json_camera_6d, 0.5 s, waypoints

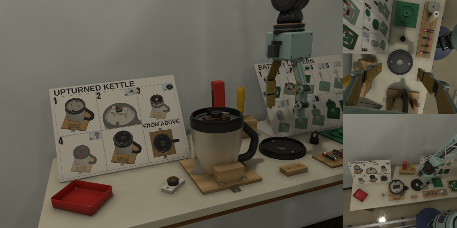R 368 -21 937, 6 95 30, 29 27 -92, 131. Camera 1194, -7 -95 -29
{"arm": {"position": [0.368, -0.021, 0.937], "rotation": [0.955, -0.144, 0.261, 0.291, 0.274, -0.917], "gripper": 0.131}}

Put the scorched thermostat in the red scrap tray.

{"arm": {"position": [0.303, -0.093, 0.884], "rotation": [0.955, -0.147, 0.259, 0.289, 0.261, -0.921], "gripper": 0.055}}
